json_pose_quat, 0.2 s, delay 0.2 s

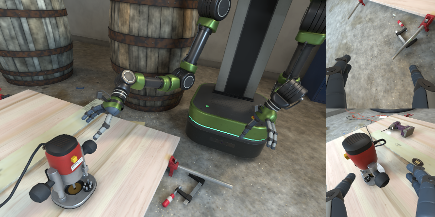R 666 -517 324, 66 -44 -61, -57 -82 -3, 114, tips 0 -66 145, 12 65 147, -12 65 147. L 417 101 305, 63 -13 -76, -67 -58 -46, 126, tips 0 75 145, 12 -74 147, -12 -74 147. Camera 1089 -92 773, -81 -27 -53, -36 93 8
{"right": {"position": [0.666, -0.517, 0.324], "rotation": [0.120, 0.855, -0.272, 0.425], "gripper": 0.114, "thumb": [0.000, -0.066, 0.145], "index": [0.012, 0.065, 0.147], "middle": [-0.012, 0.065, 0.147]}, "left": {"position": [0.417, 0.101, 0.305], "rotation": [0.102, -0.825, 0.449, -0.328], "gripper": 0.126, "thumb": [0.000, 0.075, 0.145], "index": [0.012, -0.074, 0.147], "middle": [-0.012, -0.074, 0.147]}}

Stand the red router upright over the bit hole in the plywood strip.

{"right": {"position": [0.694, -0.497, 0.366], "rotation": [0.182, 0.803, -0.424, 0.376], "gripper": 0.115, "index": [0.012, 0.065, 0.146]}}
